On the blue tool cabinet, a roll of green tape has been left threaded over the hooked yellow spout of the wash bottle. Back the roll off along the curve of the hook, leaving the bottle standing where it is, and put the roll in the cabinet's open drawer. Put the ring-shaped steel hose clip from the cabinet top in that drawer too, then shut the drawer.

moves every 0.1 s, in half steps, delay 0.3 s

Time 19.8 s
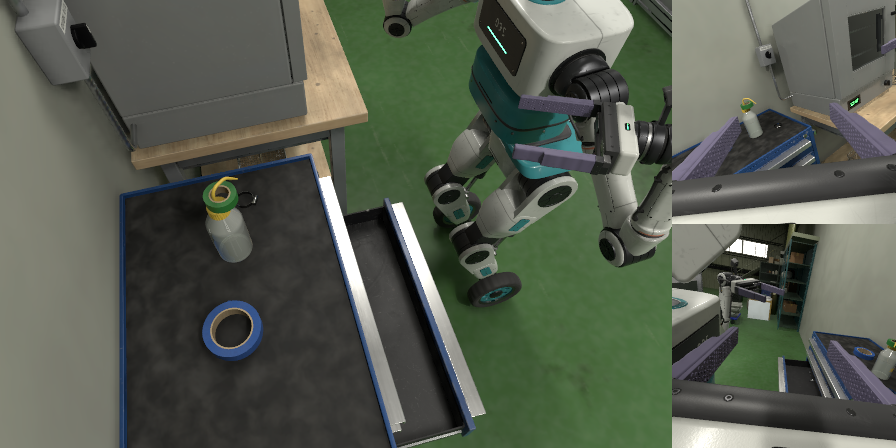C556 R539648496519507402402499481128e533718573 L568649397404507528529513595128e640719379

hold
L494496498500502500500
L485488494501504503500
L469472487500506504500
L451456478501510507500
L433448473504514510500
L424446469505514513500
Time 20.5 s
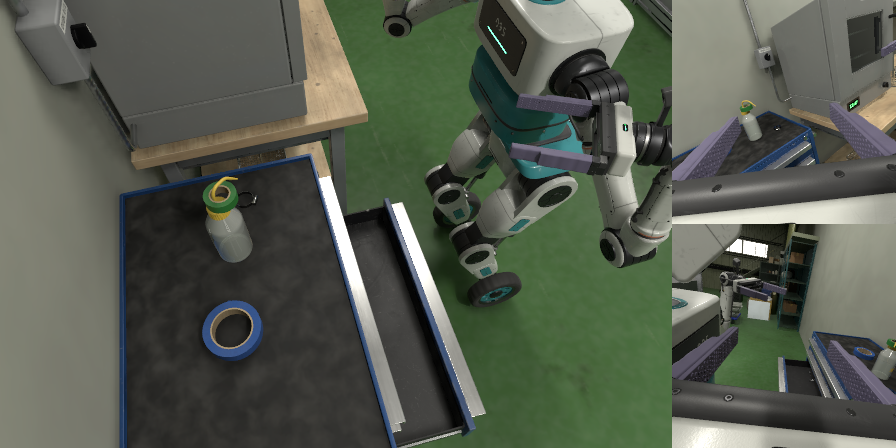C556 R539648496519507402402499481128e533718573 L565647396405506530531513594128e640718378

L419446467507512516500
L416448468508512518500
L411456470509510521500
L406462470511506522500e480466479
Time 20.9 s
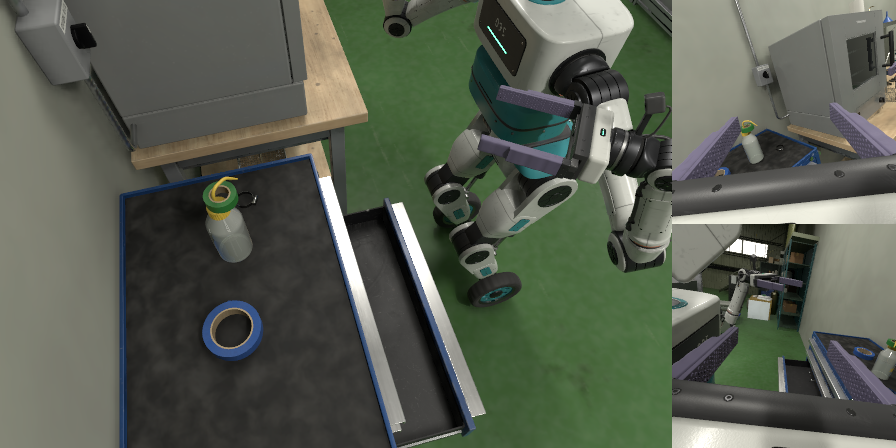C556 R539648496519507402402499481128e533718573 L548634389409497541541513590128e637706368

L404472471513502521500
L401482472513498521496
L400494474515494521500
L399504478518490520491
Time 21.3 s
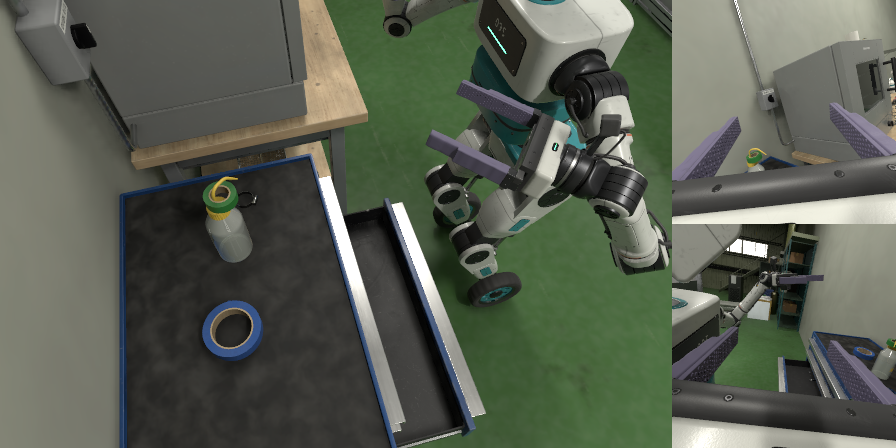C556 R539648496519507402402499481128e533718573 L527626383414481546545513589128e632697363

L401516483520486519500
L401526488519482517495
L403538493519480512500
L408546499520476508495
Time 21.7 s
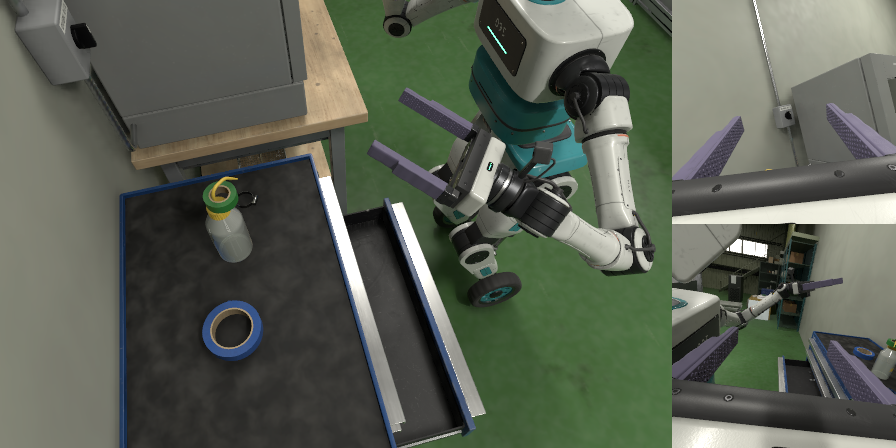C556 R539648496519507402402499481128e533718573 L508626379415465540539509592119e624697362

L417546503518476503500
L432542509514478497500
L441540506513478495495e493430469
L445544503515476491500e479438478
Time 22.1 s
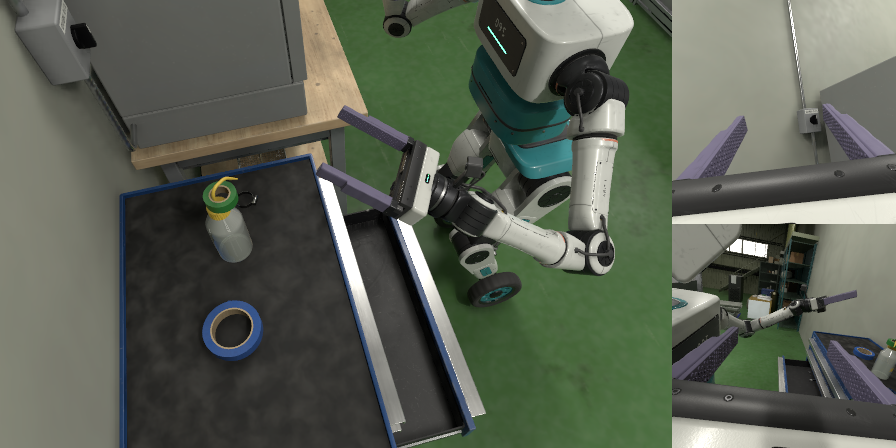C556 R539648496519507402402499481128e533718573 L487635378413455520524498597109e610705366

L439552505515474485495e458454491
L441552508513474479500e448466500
L445548512510476476495e444470505
L452542513509478473500
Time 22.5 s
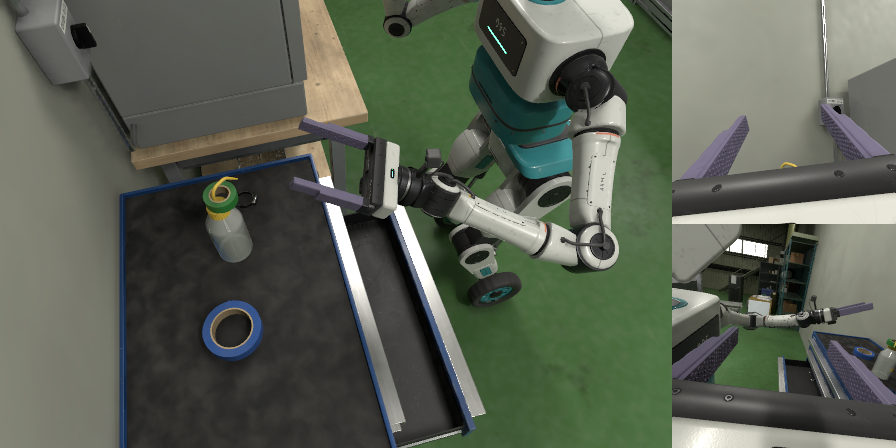C556 R539648496519507402402499481128e533718573 L473644379409458500506487599099e606695362

L456538512507478473500
L462534513508480471500
L465530512508482469500
L469526511507484468500
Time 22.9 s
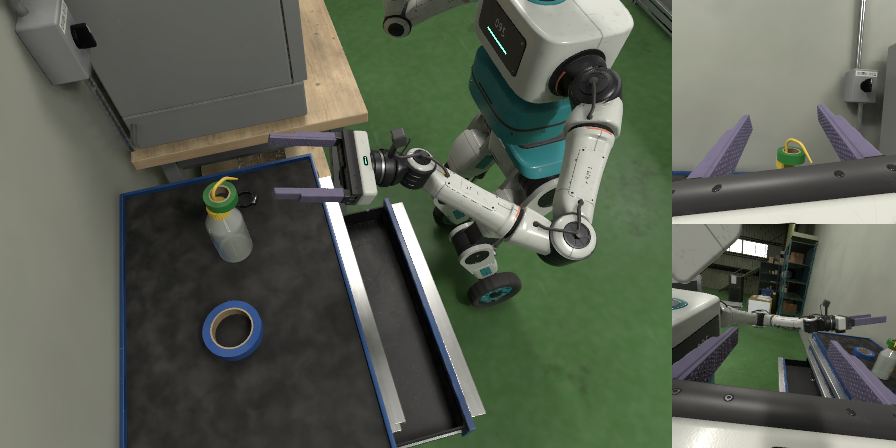C556 R539648496519507402402499481128e533718573 L462654381405475480484481597094e594688363

L473522513507484468497
L476518512507484468500
L477518510507486468500
L479514509505486467500
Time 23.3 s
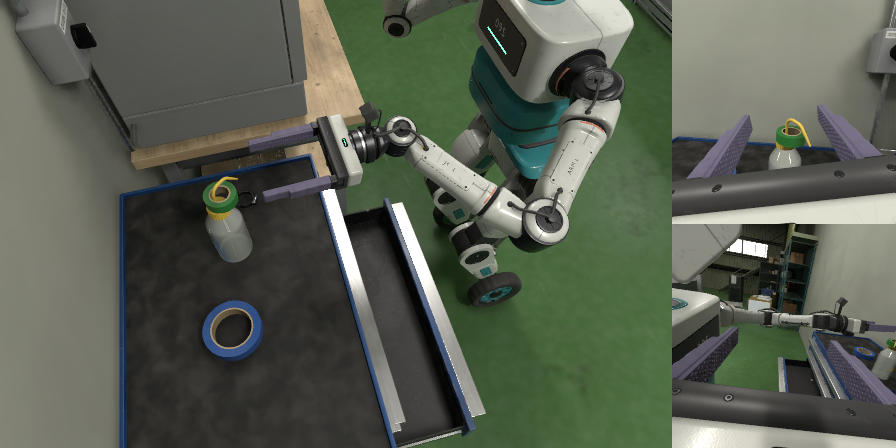C556 R539648496519507402402499481128e533718573 L454661384407501464465482592094e578681369

L483512510505486467500
L485508511505488467500
L485506509505488467500
L490504509505490472500
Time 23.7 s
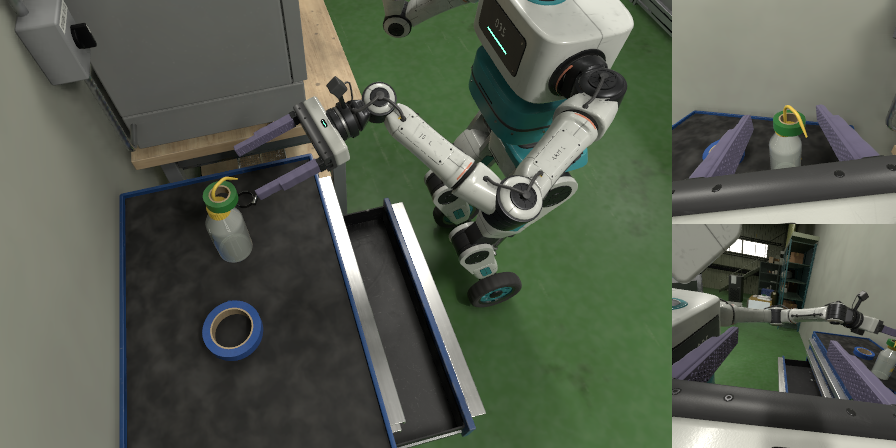C556 R539648496519507402402499481128e533718573 L449664386414525455451489587091e566674378

L493502508505492476500
L494502504503494482500
L497500503503496488500
L499500502
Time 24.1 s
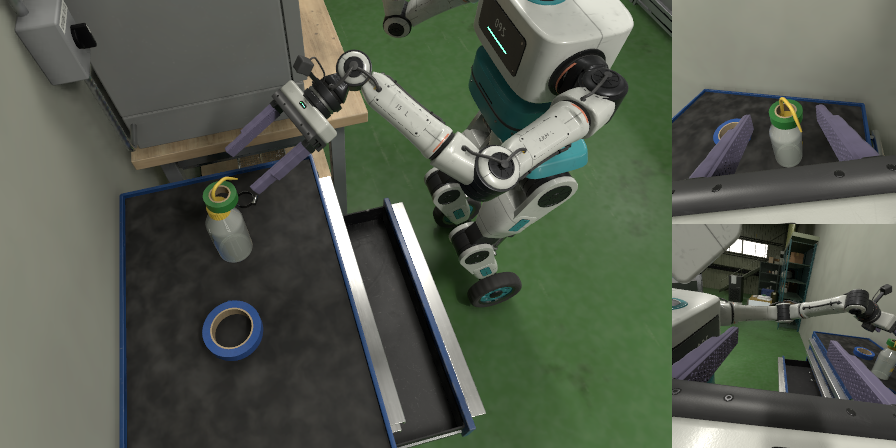C556 R539648496519507402402499481128e533718573 L447665387424543450444497583091e558667385

hold
L501500498500500500500
hold
L500500500
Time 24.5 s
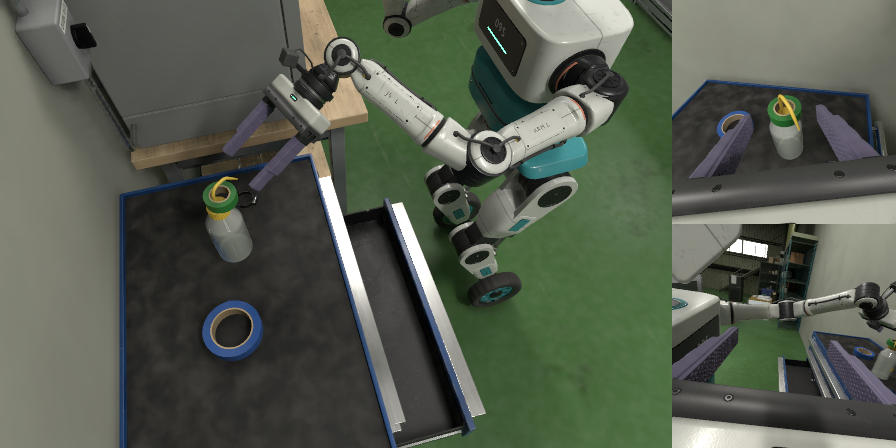C556 R539648496519507402402499481128e533718573 L446665388429549449442500581091e555663391

L494504498
L488510493
L480518485
L472524480501500498500
L466528477
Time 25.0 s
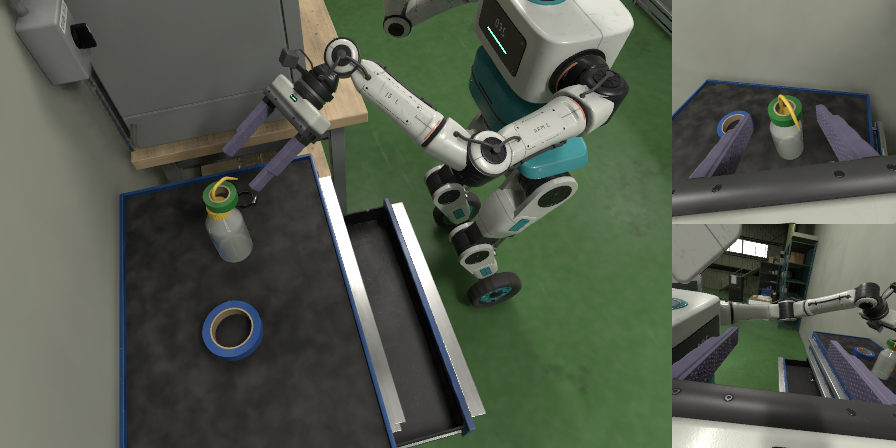C556 R539648496519507402402499481128e533718573 L445666388429549449442500581091e554663391

L464530477
L468528478
L472524480
L480516485
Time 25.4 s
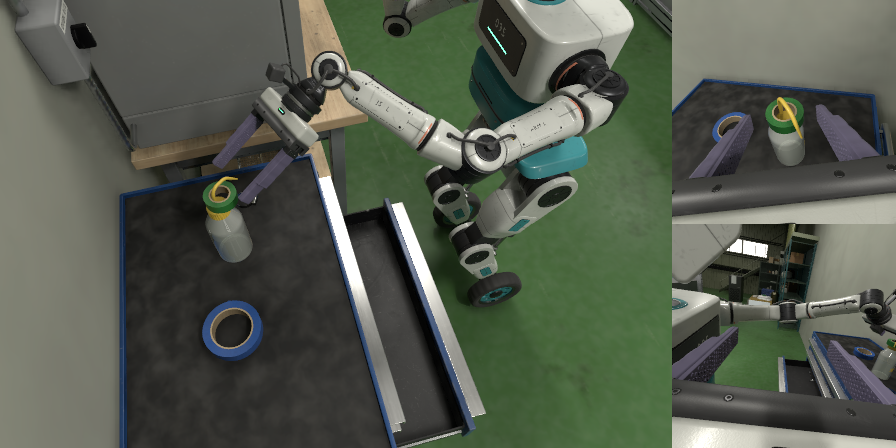C556 R539648496519507402402499481128e533718573 L440671384430550449442500581091e553664394

L487510490
L493504495
L498502499
hold
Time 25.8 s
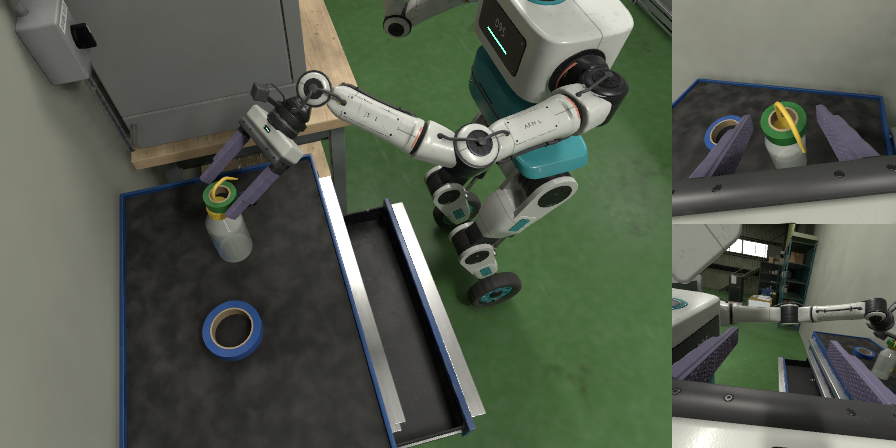C556 R539648496519507402402499481128e533718573 L433676379430550449442500581091e550665398

L500500500500500500460
L500500500500500500460
L500500500500500500460
L500500500500500500460
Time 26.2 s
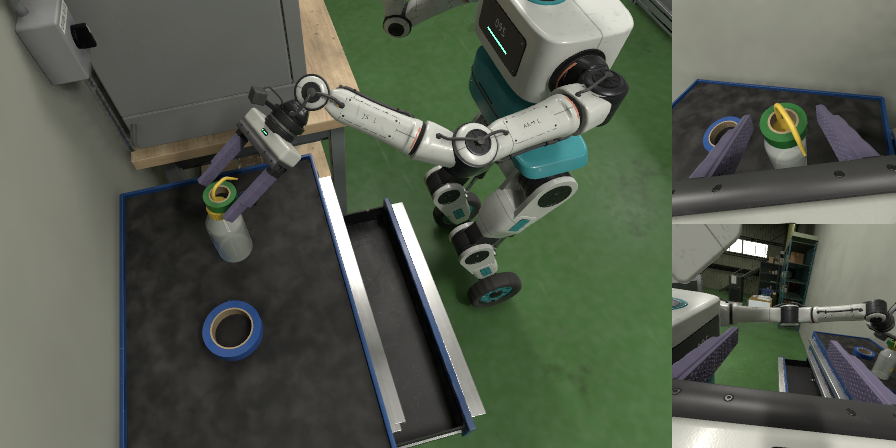C556 R539648496519507402402499481128e533718573 L433677379430550449442500581091e550665398

L500500500500500500460
L500500500500500500490
L500500500500500500490
L500500500500500500490
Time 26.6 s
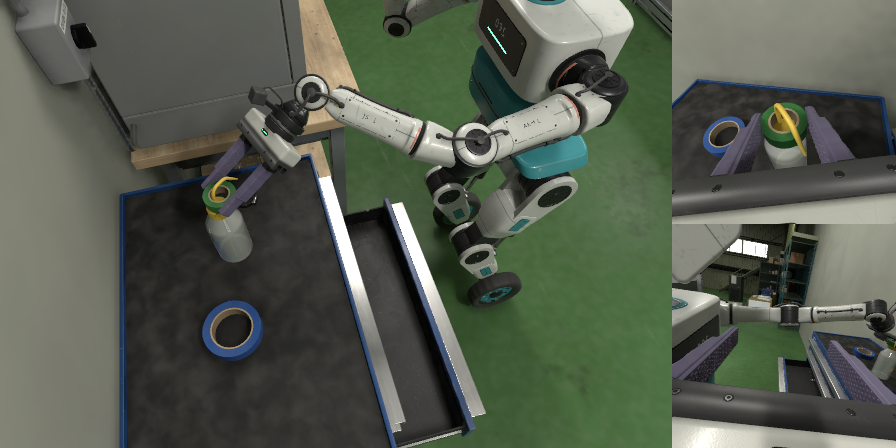C556 R539648496519507402402499481128e533718573 L433677379430550449442500581061e550665398

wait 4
L499498497496500500500
L496494494490498503500
L495490491484496507500
L494488489477496508500
L494486489470496509500
L497482492467496512500
L499482497465496512500
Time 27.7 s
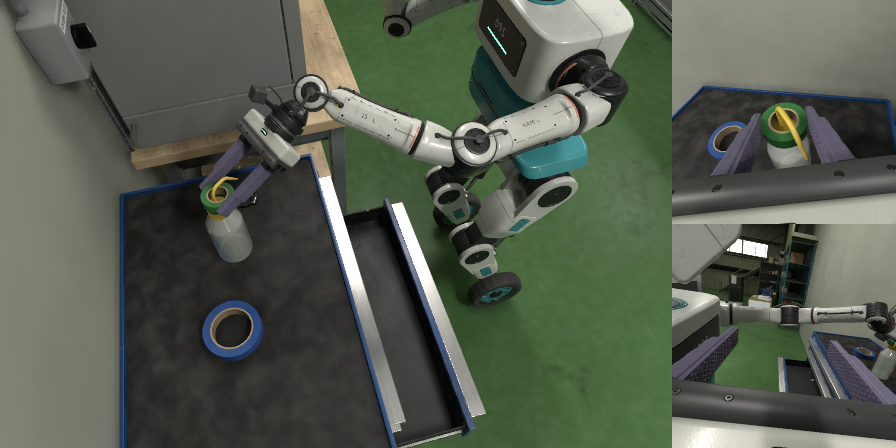C556 R539648496519507402402499481128e533718573 L432675377429543444440506580061e550666398

L501484498465496512500
L499486502465498512500
L501488503464498509500
L502488505464498509500
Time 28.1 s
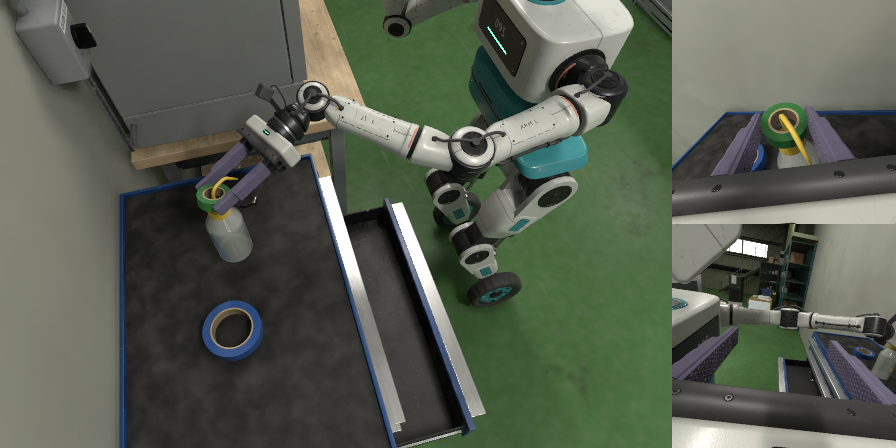C556 R539648496519507402402499481128e533718573 L431671376429521433437521575061e550670398

L502488505465500507500
L502490505465502507500
L502492505463502506500
L501492507464502505500
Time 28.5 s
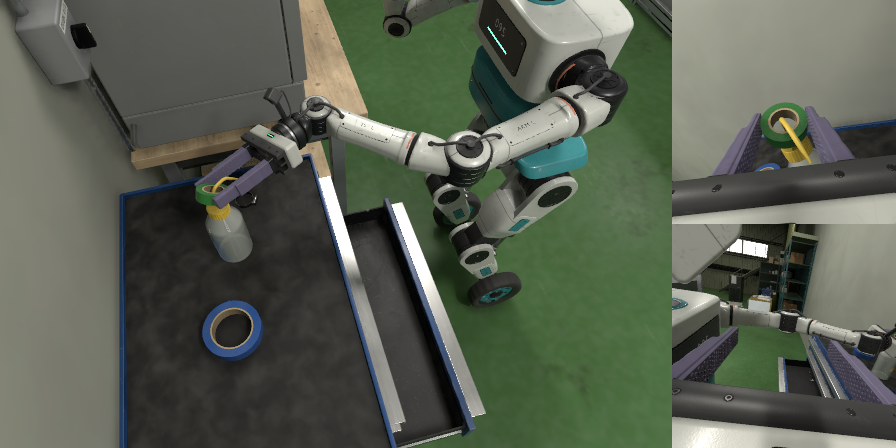C556 R539648496519507402402499481128e533718573 L432669377429497430434535566061e550673398

L501494507464504503500
L503496508465506501500
L503496508464508498500e510498480
L503494510465508496500
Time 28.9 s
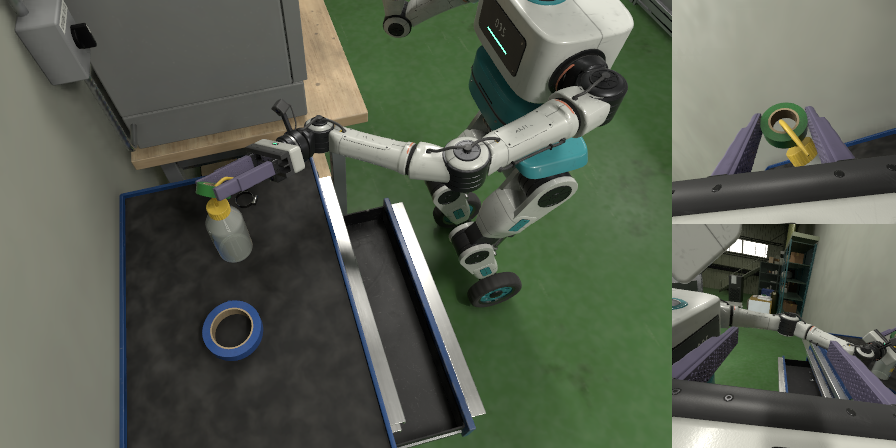C556 R539648496519507402402499481128e533718573 L432667378428476435433550556061e551676397

L503494508465508496500
L503498510466508495500
L501498509466510493500
L502498512467510491500
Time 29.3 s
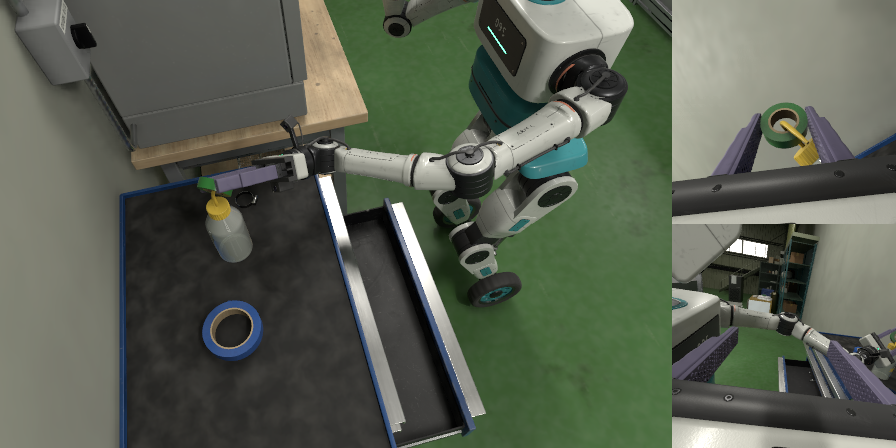C556 R539648496519507402402499481128e533718573 L433666380425462446436562545061e553676393

L504500510466510493500
L504500510466510493500
L504502510465508490500
L505504513465508490500
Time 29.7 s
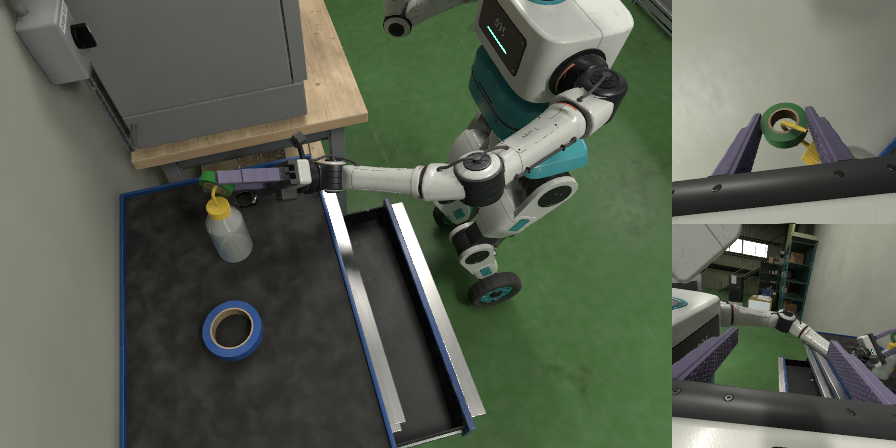C556 R539648496519507402402499481128e533718573 L433666382419454465443577529061e558674387

L505504513467510491500
L505506513467510491500
L507508516467510491500e514478482
L508510516466510493500e514478486
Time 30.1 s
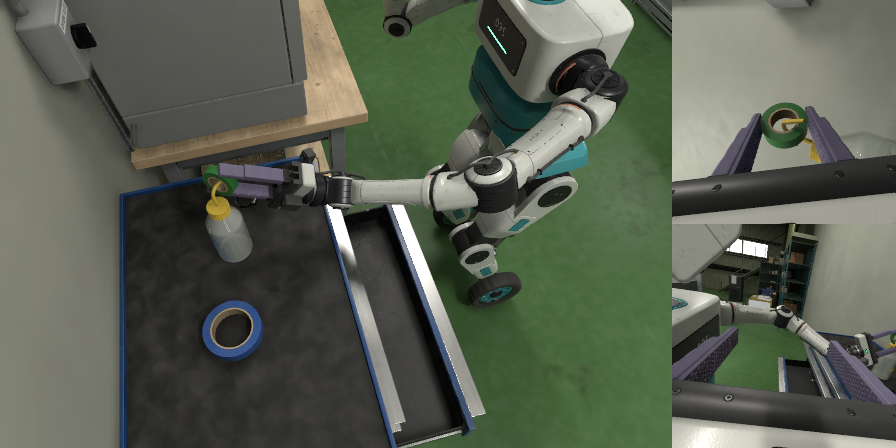C556 R539648496519507402402499481128e533718573 L434666385414452481450585513061e561672383

L510512517466510493500
L510516517467508491500
L511518520467508491500e521496480
L513522521467508491500
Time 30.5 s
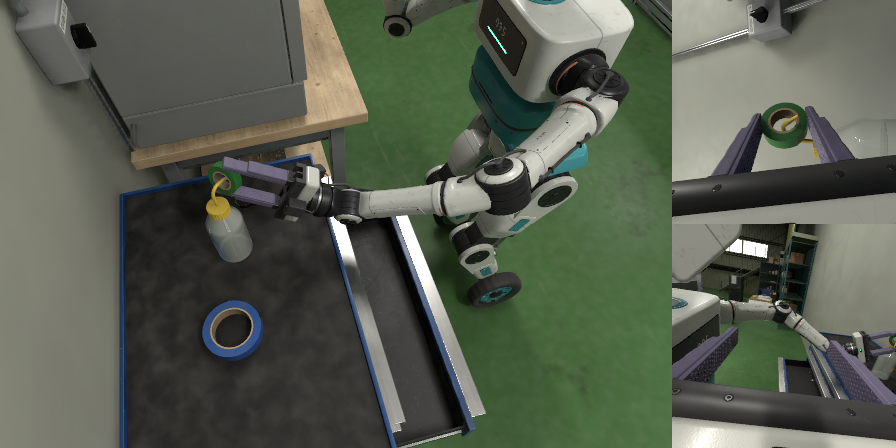C556 R539648496519507402402499481128e533718573 L436669388410456502456590492061e565667378

L516526519467508491500
L517526522466508493500e519494484
L515526521471508492500e519496486
L511522515479506494500e513498490
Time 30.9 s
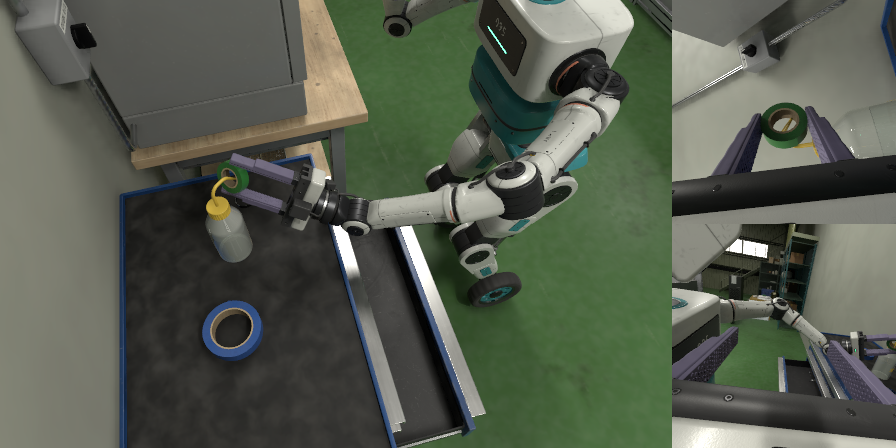C556 R539648496519507402402499481128e533718573 L439673392408465517461588472061e569665374

L507510509486504497500e512500492
L505504504
hold
L499500502500500500500
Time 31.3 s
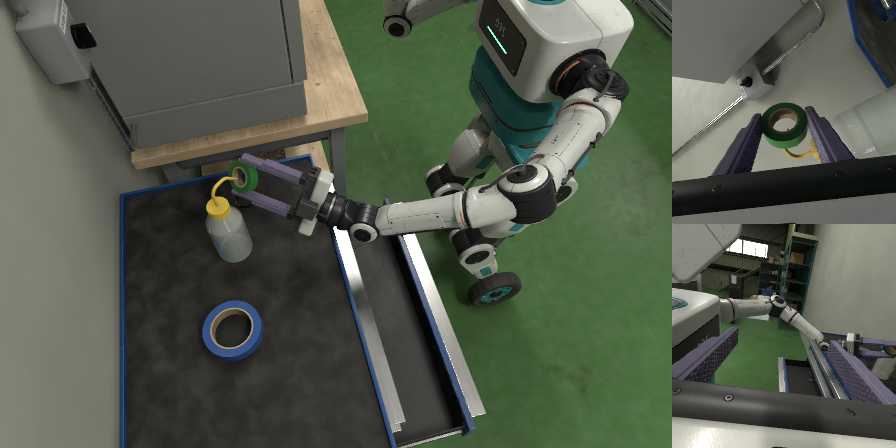C556 R539648496519507402402499481128e533718573 L442678396407473527464583458061e572664372

hold
L500500500
L504502500502498496500
L512506503506496492500
L522512505512494486500
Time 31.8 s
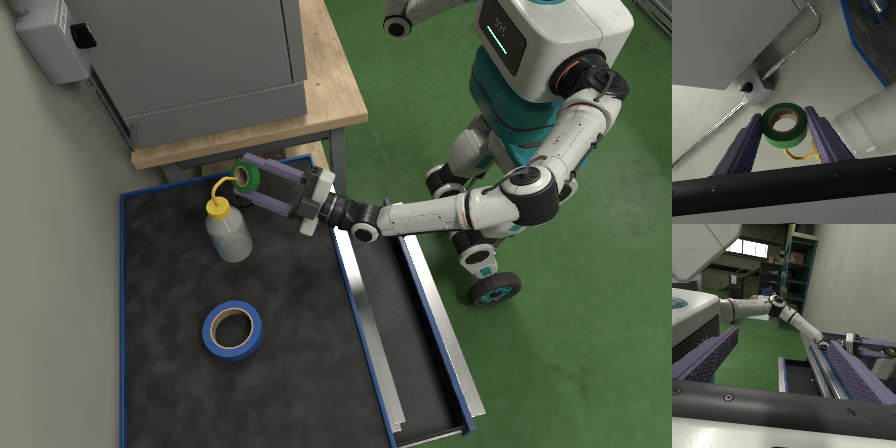C556 R539648496519507402402499481128e533718573 L442678397407475528464582456061e573665372

L533518509515492478500
L540520512520490473500
L546524514520490472500e541474480
L548526515522490472500e533462488
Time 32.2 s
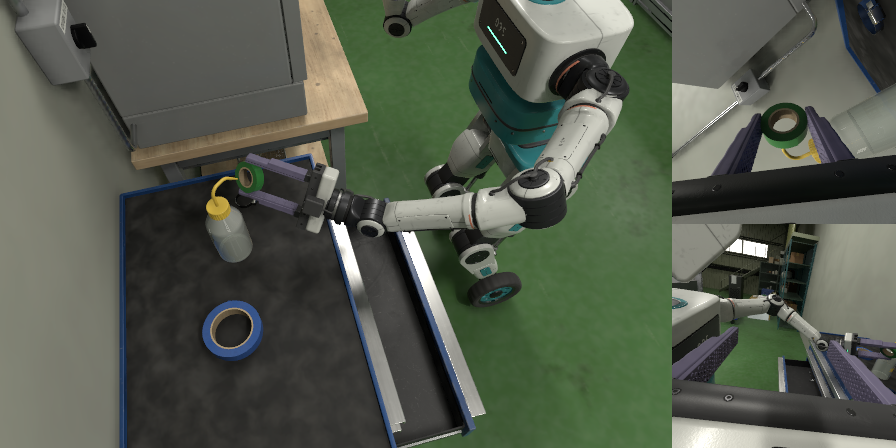C556 R539648496519507402402499481128e533718573 L445680397405480524471586459061e577664369

L548528515522490472500
L550530514522488472500
L550530514524488473500
L550530514524488473500
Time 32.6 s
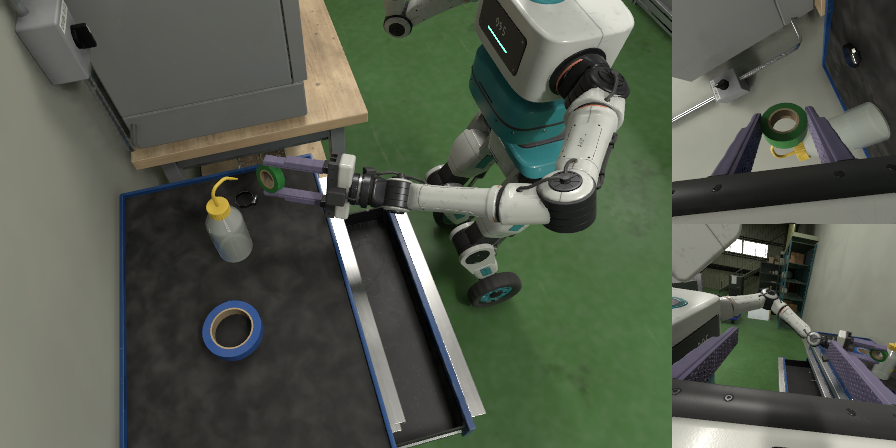C556 R539648496519507402402499481128e533718573 L455685400401497515493596471061e586658365

L552532515524488473500
L553536513526488474500
L553536513526486474500
L553538513525486476500
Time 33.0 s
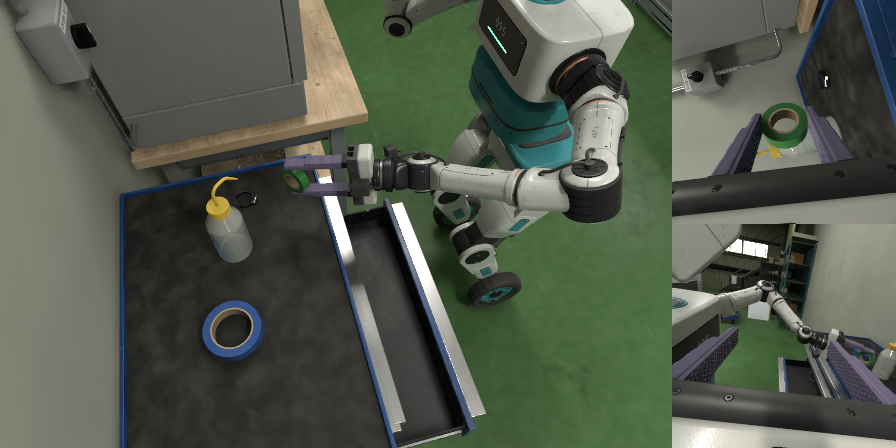C556 R539648496519507402402499481128e533718573 L468692404402518507517598491061e592648364

L554542516527486476500
L553544513529486477500
L552548510529486477500e516512493
L549552512528486479500e516528487
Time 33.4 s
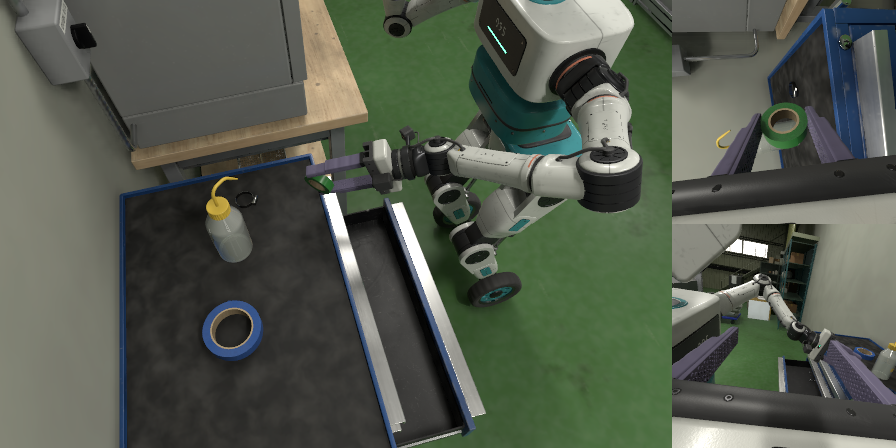C556 R539648496519507402402499481128e533718573 L480701407406535502535593513061e596643364

L547556511527486481500e515538485
L546562508529486482500e514542486
L543566505529484482500e517546485
L540570503528484484500e513546488
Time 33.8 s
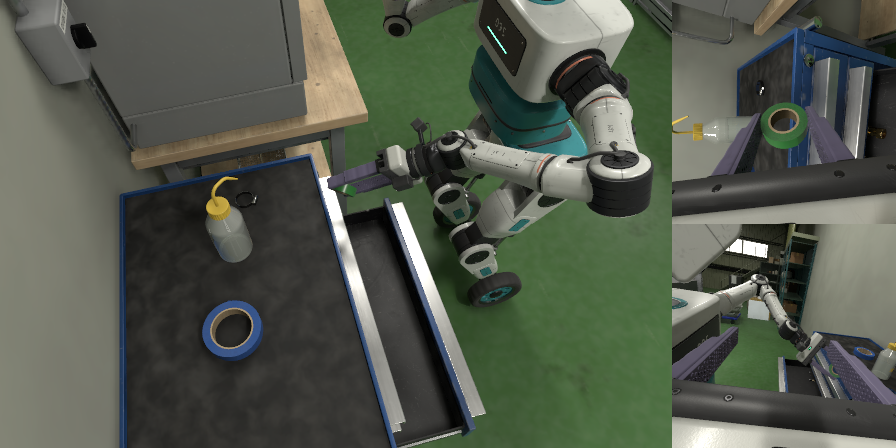C556 R539648496519507402402499481128e533718573 L491712410413550501547580537061e600648361

L536576502528482484500e508546490
L530580500528482485500e508546490
L528582496529482486500
L522586494529480486500
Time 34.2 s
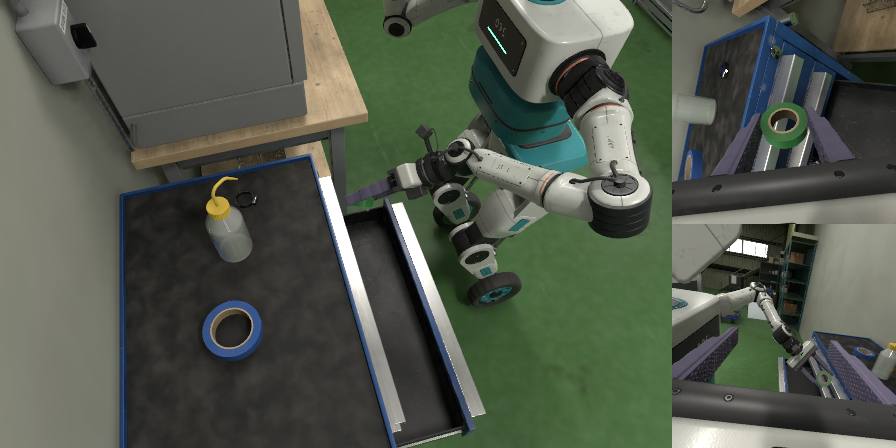C556 R539648496519507402402499481128e533718573 L499725411420559503550566556061e602656359

L517588490528480485500e496544498
Re500500500 L511590489526480485500e493544501
L508592486526480485500e488538504
L503594486526478485500e477536508
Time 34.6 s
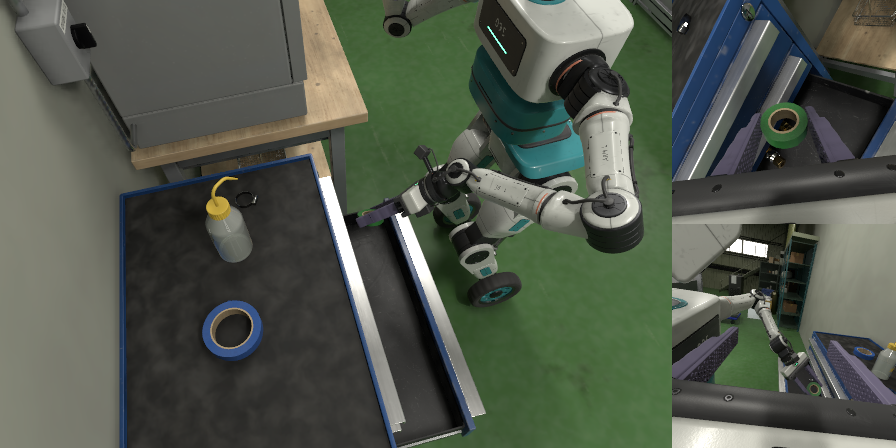C556 R539648496519507402402499481128e533718573 L505743410426567506547545576061e603665358

L499596487526478485500e472536510
L495598485523480486500e469538513
L493596486521482485500e465538516
L493580491518484488500e470534516
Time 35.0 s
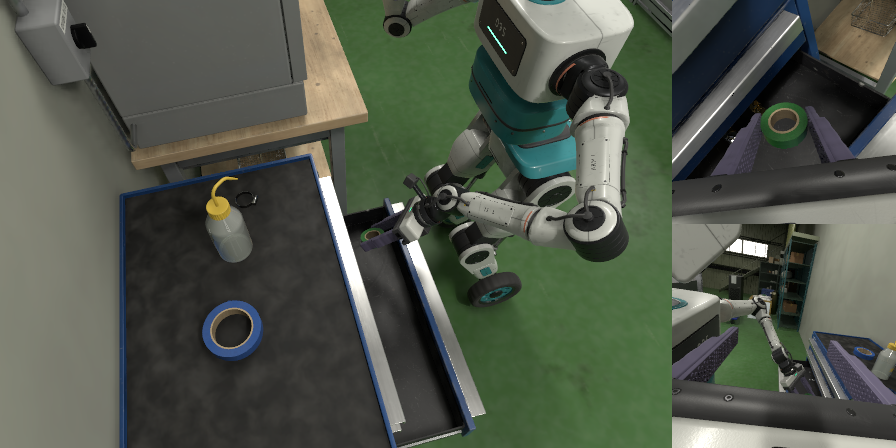C556 R539648496519507402402499481128e533718573 L507763407433574509537523590061e600674359

L494560493512488492500
L497536497506494496500
L498518499503498499523
hold
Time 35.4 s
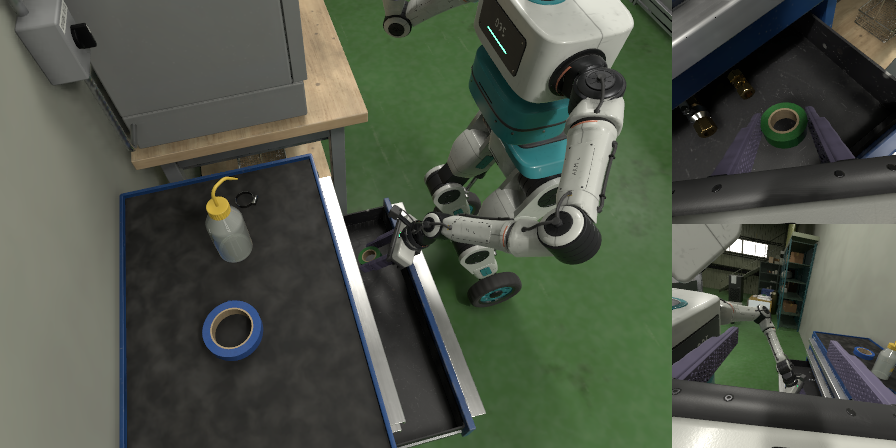C556 R539648496519507402402499481128e533718573 L506784405440579513526504597061e593682362

hold
hold
hold
hold
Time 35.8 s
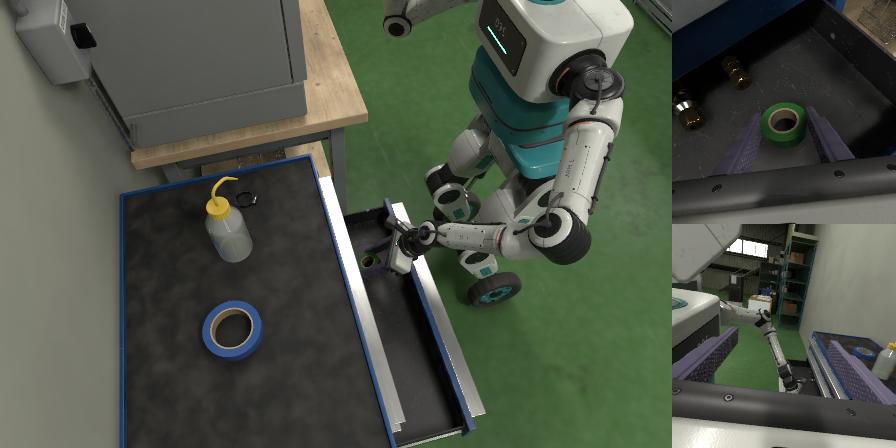C556 R539648496519507402402499481128e533718573 L505789404441580513523501597061e591685364

hold
hold
hold
L503490499500498500500
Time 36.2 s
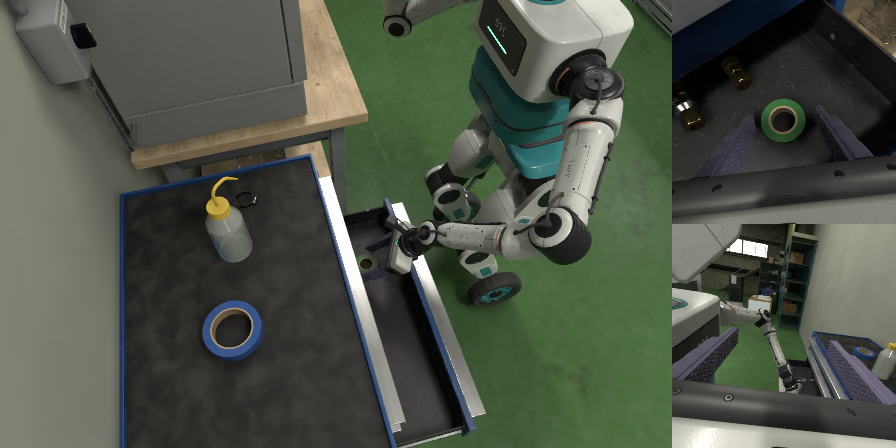C556 R539648496519507402402499481128e533718573 L505789404441580513523501597084e591685364

L505476498502496501500
L507446499503492503500
L508418501502490505500
L506400502503488508500
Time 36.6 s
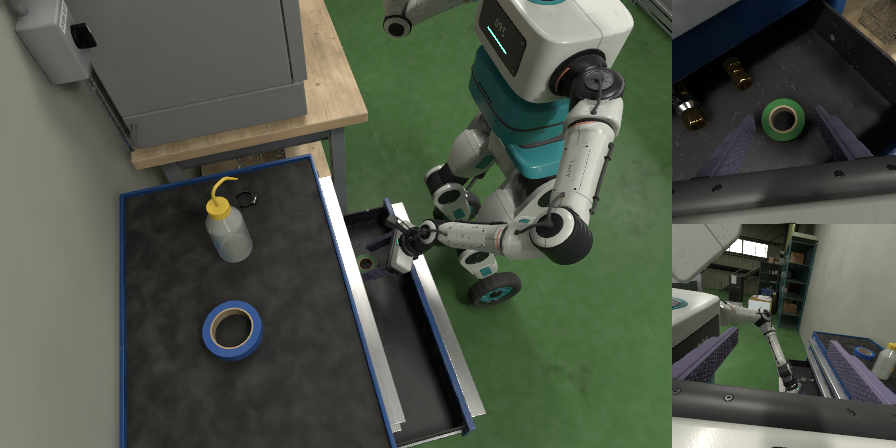C556 R539648496519507402402499481128e533718573 L506787404441580513522501598084e591685363

L501394503503486510500
L496394505503484510500
L493392508503484510500
L489392511503486508500
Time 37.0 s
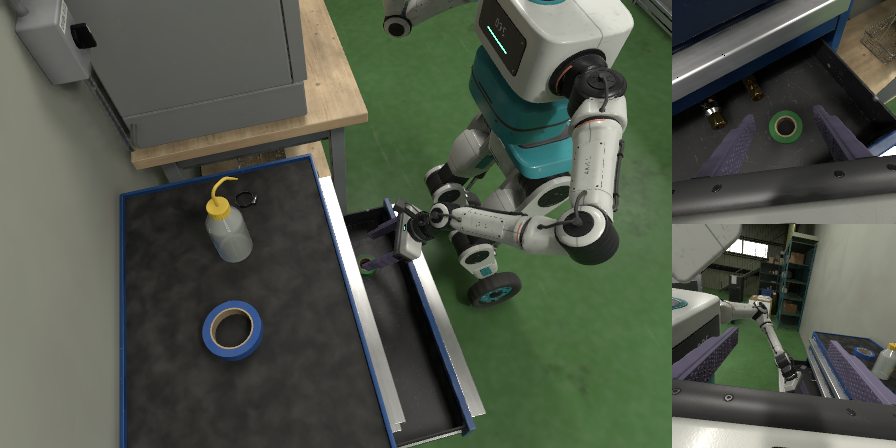C556 R539648496519507402402499481128e533718573 L507766404435576508512500599084e601676359

L485394511503488510497
L480394511500488511500
L478394512500488511496
L471398514500490511500e475464507
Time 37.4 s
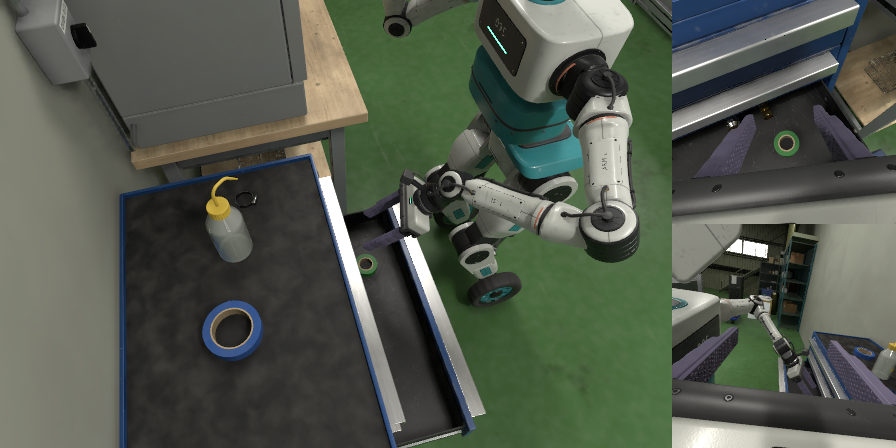C556 R539648496519507402402499481128e533718573 L505745406430572503503498600084e605672358

L458402513498492510500e464466509
L441412513496494509497e448468516
L425426510496494509496
L410440504496494509500
